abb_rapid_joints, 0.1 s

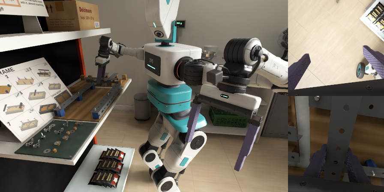R joints 90 64 -68 128 -92 108 91, 394 -289 84, 22 -12 -97, 49 87 0, 42. L joints 88 129 -61 124 102 -97 18, 209 544 120, 25 9 -96, 36 -93 0, 128. Torso joints 318. Base. Camera 500 806 435, -33 -86 -40, -93 36 -1
T_ROB_R: MoveAbsJ [89.8,63.6,-68.5,127.7,-91.7,107.7,91.0], vmax, fine, tool0;
T_ROB_R: g_MoveTo 41.9;
T_ROB_L: MoveAbsJ [87.8,128.9,-60.7,123.7,102.3,-97.3,18.4], vmax, fine, tool0;
T_ROB_L: g_MoveTo 127.7;
Set_torso [318.0];
Set_base [0.0,0.0,0.0];

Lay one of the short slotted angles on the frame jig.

T_ROB_R: MoveAbsJ [89.7,65.5,-68.0,128.5,-91.2,107.7,89.9], vmax, fine, tool0;
T_ROB_R: g_MoveTo 31.9;
T_ROB_L: MoveAbsJ [87.8,129.0,-60.7,123.7,102.3,-97.3,18.4], vmax, fine, tool0;
T_ROB_L: g_MoveTo 128.0;
